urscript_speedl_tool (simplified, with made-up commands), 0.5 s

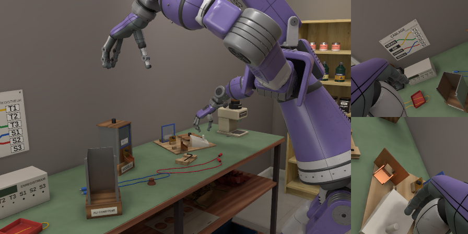R 146 515 1861, 2 98 17, -100 3 -8, 35, tips 15 22 124, 21 72 125, 4 72 125, -12 72 122. L -129 82 980, 0 100 0, 91 0 -42, 96, tips 15 12 123, 21 -106 124, 4 -106 125, -13 -107 122. Base. Camera 611, 0 23 97, 100 2 0

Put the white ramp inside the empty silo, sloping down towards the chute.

right: speedl(in_tool([0.004, 0.000, 0.023, 0.00, 0.00, 0.00]), a=5)
right: rq_move(179)
right: set_thumb([0.000, 0.009, 0.000])
right: set_index([0.000, -0.008, 0.000])
right: set_middle([0.000, -0.007, 0.000])
right: set_ring([0.000, -0.009, 0.000])
left: speedl(in_tool([0.000, 0.000, 0.000, 0.00, 0.00, 0.00]), a=5)
left: rq_move(0)
left: set_thumb([0.000, 0.000, 0.000])
left: set_index([0.000, 0.000, 0.000])
left: set_middle([0.000, 0.000, 0.000])
left: set_ring([0.000, 0.000, 0.000])
set_base([0.000, 0.000, 0.000])
